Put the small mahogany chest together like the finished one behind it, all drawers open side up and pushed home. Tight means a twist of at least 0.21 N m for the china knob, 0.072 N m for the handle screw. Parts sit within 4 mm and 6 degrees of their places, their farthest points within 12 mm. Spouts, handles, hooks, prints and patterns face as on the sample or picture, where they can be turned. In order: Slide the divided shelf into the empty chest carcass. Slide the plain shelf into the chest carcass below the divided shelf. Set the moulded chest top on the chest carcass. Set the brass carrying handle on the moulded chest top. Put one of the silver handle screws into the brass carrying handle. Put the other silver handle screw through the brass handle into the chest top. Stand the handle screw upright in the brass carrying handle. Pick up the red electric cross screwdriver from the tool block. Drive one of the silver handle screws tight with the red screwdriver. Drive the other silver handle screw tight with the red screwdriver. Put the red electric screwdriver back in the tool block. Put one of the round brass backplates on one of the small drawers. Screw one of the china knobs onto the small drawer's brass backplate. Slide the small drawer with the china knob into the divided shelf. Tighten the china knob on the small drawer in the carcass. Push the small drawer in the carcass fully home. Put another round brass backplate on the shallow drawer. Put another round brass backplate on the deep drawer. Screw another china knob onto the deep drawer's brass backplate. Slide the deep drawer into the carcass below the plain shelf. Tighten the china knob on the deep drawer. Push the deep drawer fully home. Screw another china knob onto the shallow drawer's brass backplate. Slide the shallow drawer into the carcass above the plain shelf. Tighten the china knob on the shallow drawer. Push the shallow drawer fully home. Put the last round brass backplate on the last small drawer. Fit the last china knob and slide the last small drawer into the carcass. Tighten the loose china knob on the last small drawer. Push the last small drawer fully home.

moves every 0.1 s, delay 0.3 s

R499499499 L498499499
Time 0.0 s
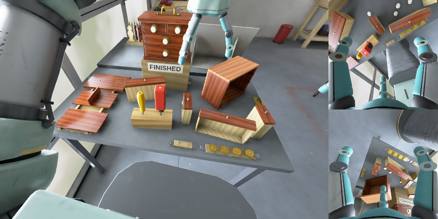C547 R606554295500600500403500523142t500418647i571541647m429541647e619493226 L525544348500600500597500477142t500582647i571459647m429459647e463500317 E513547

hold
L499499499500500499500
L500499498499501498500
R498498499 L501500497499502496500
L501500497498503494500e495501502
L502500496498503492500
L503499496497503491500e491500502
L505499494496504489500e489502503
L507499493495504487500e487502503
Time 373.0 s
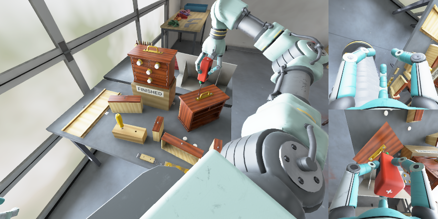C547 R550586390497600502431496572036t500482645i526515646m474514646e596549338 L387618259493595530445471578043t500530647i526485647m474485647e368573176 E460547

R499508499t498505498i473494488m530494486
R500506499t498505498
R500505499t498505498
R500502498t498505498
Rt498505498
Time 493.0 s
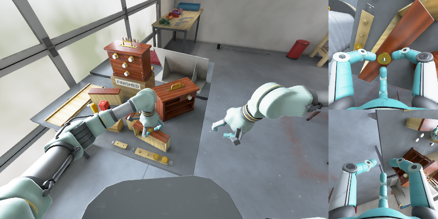C548 R560618328483595527448468579037t500474646i522513646m477513646e630542283 L481651350500600500441500580022t500523630i515491627m485491627e425598308 E496547

L487497430499498500500t500502501
L492514430499497500500e475515481
L499529436499497500500i501499500e487528478
L509546452499497500500e502541475
L517555471500497499500e516546476
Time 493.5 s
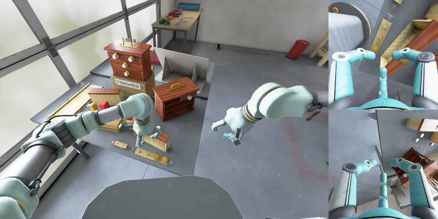C547 R560618328483595528448468579037t500474646i522513646m477513646e631542283 L477649326500600501438499579042t500530633i525486633m475485632e411595305 E496547

L524554496500497499500e528542481
L525547516500497500500
L523533528
L517521528
L510510519
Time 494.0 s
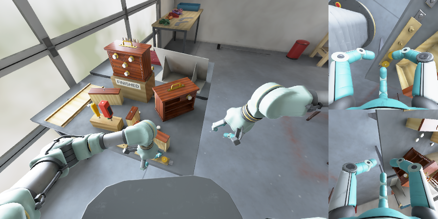C547 R560618328483595527448468579037t500474646i522513646m477513646e631542283 L483668318500600500435500576043t500530633i526485633m475485632e417612296 E496547

hold
hold
hold
hold
hold
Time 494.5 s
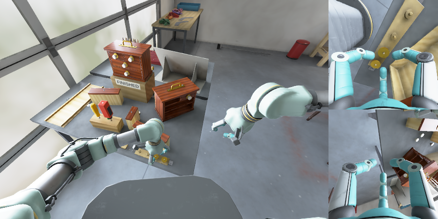C547 R560618328483595527448468579037t500474646i522513646m477513646e630542283 L488674326500600500435500576043t500530633i526485633m475485632e424614296 E496547

hold
L499507500
L498515500
L498521500
L499519499
L499512499
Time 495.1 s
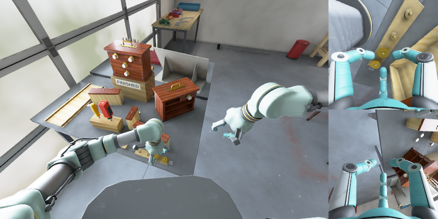C547 R560618328483595527448468579037t500474646i522513646m477513646e630542283 L488677326500600500435500576043t500530633i526485633m475485632e424615296 E496547

hold
hold
L499499499
hold
hold
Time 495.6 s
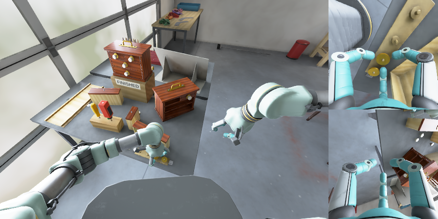C547 R560618328483595527448468579037t500474646i522513646m477513646e630542283 L488682326500600500435500576043t500530633i526485633m475485632e425618294 E496547

Lt500494500i496503500m504502500
hold
Lt500495500i496503500m504502500
Lt500497500i495502500m504502500
Lt500497500i495502500m504502500
Li495502500m504503500
Lt500497500i496503500m504503500
L499499499t500497500i500500499m504503500
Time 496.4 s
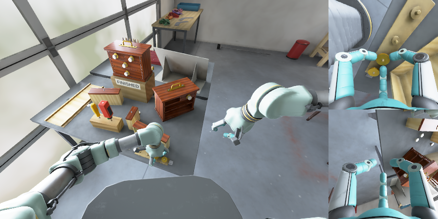C547 R560618328483595527448468579037t500474646i522513646m477513646e630542283 L488682326500600500435500576029t500522633i519489633m480488632e425618294 E496547

Lt500500499i498501498m501501499
Lt500498498i495503497m504502497
Lm504503497
hold
hold
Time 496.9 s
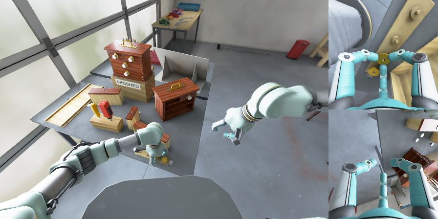C547 R560618328483595527448468579037t500474646i522513646m477513646e630542283 L488682326500600500435500576025t500521633i518490632m483490633e425618294 E496547

L499493499t500497498i494503498m505503497
L499486499
L499476499i496503498m504502497
L498470497t500498499m503502498
L494467488
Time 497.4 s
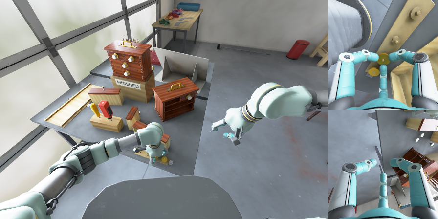C547 R560618328483595527448468579037t500474646i522513646m477513646e630542283 L488680326500600500435500576025t500521632i517490633m483490632e425617294 E496547

L488465477i496502498e479487504
L477459467
L470451466t500497498i496502497m504502498
L468443485i495503497m505502497
L473439509
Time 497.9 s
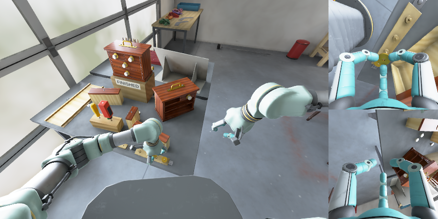C547 R560618328483595527448468579037t500474646i522513646m477513646e630542283 L484667320500600501435500576025t500522633i517490633m482490632e418611297 E496547

L483442537m505503497e490454524
L493449555
L502461564t500498499i497502498m503502498
L508470565
L510479556
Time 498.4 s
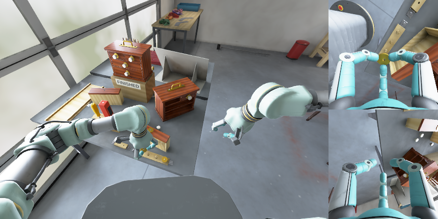C547 R560618328483595527448468579037t500474646i522513646m477513646e631542283 L475644326500600500435500576025t500522632i517490633m483490632e409593305 E496547

L509486544m504502498e528493513
L505492526t500497498i496503497
L502496512i495503497m505502497
Lt500498499i497502498m503502498
hold
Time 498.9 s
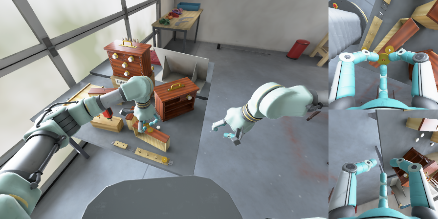C548 R560618328483595527448468579037t500474646i522513646m477513646e630542283 L478635348500600499435500576025t500522633i517490633m483490632e419586311 E496547

hold
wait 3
B502505497
B505514491
B509524483
B513534477
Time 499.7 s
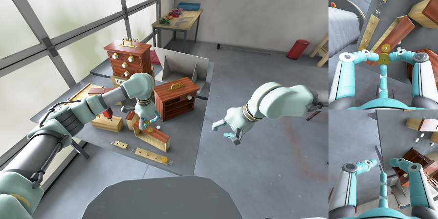C547 R560618328483595527448468579037t500474646i522513646m477513646e630542283 L479635349500600500435500576025t500522633i517490633m483490632e419586312 E496547

B517543472
B521551467
B524557462
B525562459
B526565456
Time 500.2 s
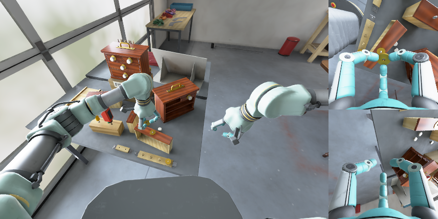C547 R558618329483595528448468579037t500474646i522513646m477513646e626542284 L477635349500600500435500576025t500522633i517490633m483490632e416586314 E496547

B527566455
B528566455
B527565457
B526562459
B524557462
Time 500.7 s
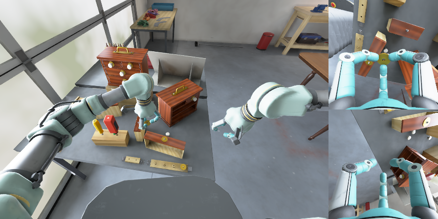C547 R560618328483595528448468579037t500474646i522513646m477513646e628542282 L479635349500600500435500576025t500522633i517490633m483490632e417586315 E496547

B521551466
B517543471
B513534477
B509525484
B505515491
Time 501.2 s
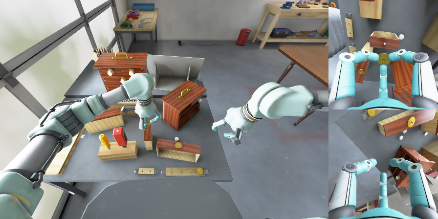C548 R560618328483595527448468579037t500474646i522513646m477513646e631542281 L479635349500600500435500576025t500522633i517490633m483490632e420586313 E496547

hold
hold
Li497503498
hold
hold
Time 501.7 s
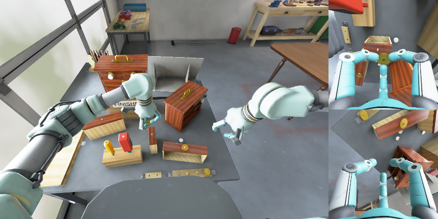C548 R560617328483595528448468579037t500474646i522513646m477513646e632542282 L479635349500600500435500576025t500522633i517490633m483490632e421586312 E496547

hold
hold
hold
hold
hold
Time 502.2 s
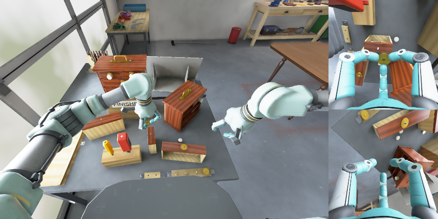C547 R560618328483595527448468579037t500474646i522513646m477513646e630542283 L479635349500600500435500576025t500522633i518491633m483490632e419586312 E496547

hold
hold
L486500502500492500500
L472501507500484500500
L453501512500473500500
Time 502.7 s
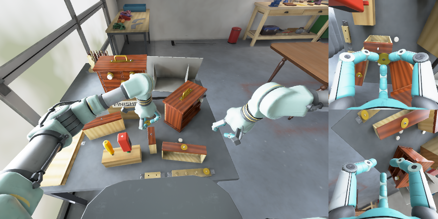C547 R560618328483595527448468579037t500474646i522513646m477513646e630542283 L479635349500600500435500576025t500522633i518491633m483490632e419586312 E496547

L441501516500467500500
L431502519500463500500
L426503521500461500500e465497484
L425504521500460500500e469499484
L425505521500460500500
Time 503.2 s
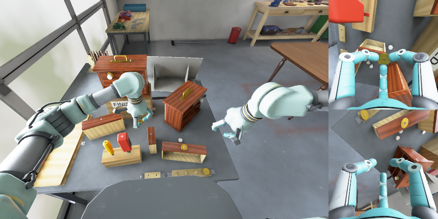C547 R560618328483595527448468579037t500474646i522513646m477513646e631542283 L461636354500600500412500548025t500522633i518491633m483490632e408584308 E496547

L425506521501461500500
L425507521501461500500
L429510519501462500500
L434512518500464500500
L447514514500470500500t500497498i496503497m503503498
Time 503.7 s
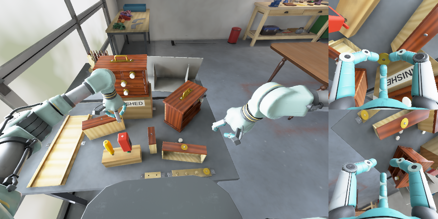C547 R560618328483595527448468579037t500474646i522513646m477513646e631542282 L430639364500600500400500492025t500522633i518491633m483490632e396583302 E496547

L461513510500477501500i495503497
L478509505501486501500t500496498m504503498
Lt500497499i497502498m502502499
hold
Lt500497498
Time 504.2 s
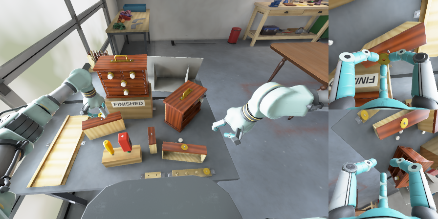C547 R560617328483595527448468579037t500474646i522513646m477513646e631542282 L410644370500600499411500454025t500522633i517491633m482491632e395583301 E496547

L500499498500500500500
hold
hold
hold
hold
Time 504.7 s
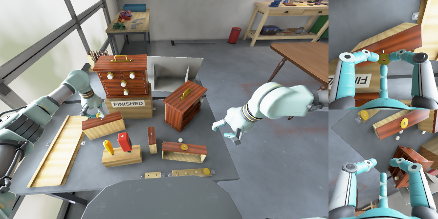C547 R560617328483595527448468579037t500474646i522513646m477513646e631542283 L408645370500600500413500451025t500522633i517490633m482491632e394583301 E496547

hold
hold
L501498498
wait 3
L501507499
L502516500
L503519500
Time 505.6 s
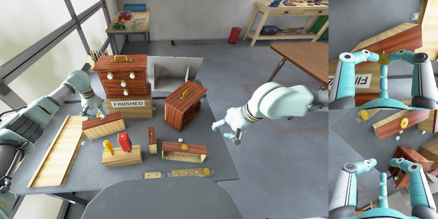C547 R560617328483595527448468579037t500474646i522513646m477513646e631542283 L408645370500600500413500451025t500522633i517490633m482491632e394583300 E496547

L502515500
L501509499
L500506498
L500503498
hold
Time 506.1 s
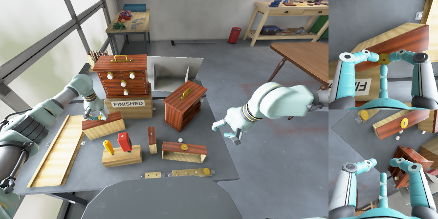C548 R560618328483595527448468579037t500474646i522513646m477513646e631542282 L409651371500600500413500451025t500522633i517490633m482491632e397586301 E496547

hold
hold
Li498503498m503501498
hold
hold
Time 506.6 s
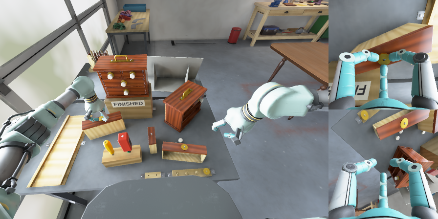C547 R560617328483595527448468579037t500474646i522513646m477513646e631542282 L409653371500600500413500451025t500522633i517490633m482491632e397586301 E496547

L500501498
L500503498
L500505498
L500505499
hold
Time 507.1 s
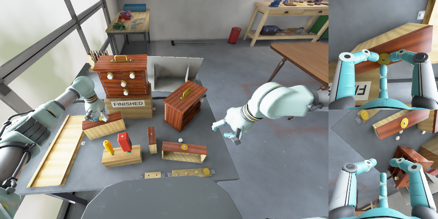C547 R560617328483595527448468579037t500474646i522513646m477513646e631542282 L409653371500600500413500451025t500522633i518491633m483490632e397587301 E496547

L499501499
hold
hold
hold
R508505500 Lt500498499i498501500m502502499
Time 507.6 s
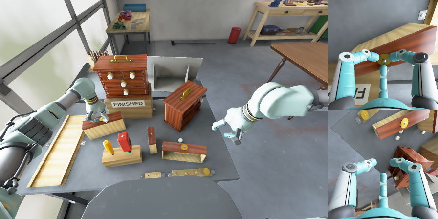C547 R560618328483595527448468579037t500474646i522513646m477513646e631542283 L409655371500600500413500451025t500522632i518491632m482490632e398587301 E496547

R517512501 Lt500499500i499500500m501501500
R530522502e514523479 Lt500501500i501500500m499500500
R538529503e516527474 L501497498t500502500i502499500m498499500
R543533503 L501487497t500504500i504498500m497498500
R542532503 L501473496501500500500t500505500i505497500m496497500
